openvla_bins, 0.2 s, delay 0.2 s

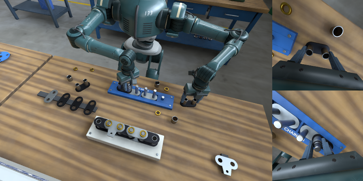R -45 -19 806, -4 62 78, -83 42 -37, 28. L 298 55 781, -3 61 79, 100 4 1, 74. Base. Camera 673, 4 -62 -78

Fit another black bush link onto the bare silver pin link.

128 128 128 128 128 128 93 128 128 128 128 128 128 146 128 128 128
